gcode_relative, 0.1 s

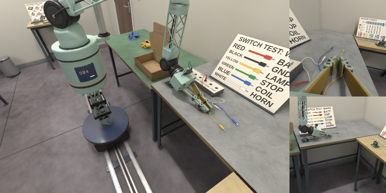R 739 506 27, 90 11 -41, 13 -99 0, 14. Base. Camera 1082 -14 613, -68 31 -67, 47 88 -6

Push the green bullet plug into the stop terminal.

G4 P0
